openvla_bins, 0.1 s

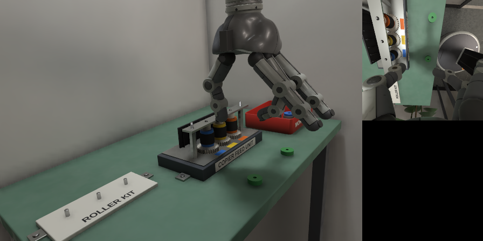R 120 -10 500, 9 95 30, 74 14 -66, 64, tips 0 -54 176, 30 125 157, 0 33 162, -30 125 157. Camera 276, -9 -95 -30

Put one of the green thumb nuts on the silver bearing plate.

130 134 125 128 128 128 90 128 132 122 128 128 128 128 126 128 128 128 128
